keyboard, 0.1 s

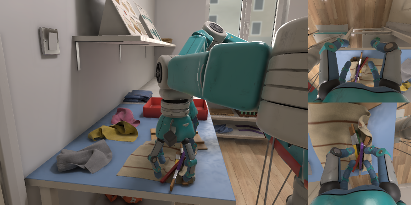R 94 271 635, 7 98 17, 44 13 -89, 34, tips 0 -24 123, 24 0 123, 0 23 123, -24 0 123. L 45 259 434, 0 100 0, -82 0 -57, 69, tips 0 42 123, 41 0 123, 0 -41 123, -41 0 123. Base. Camera 371, 0 24 97, 100 0 0

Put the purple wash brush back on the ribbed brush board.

R> x2 index -1 0 0 ring 1 0 0
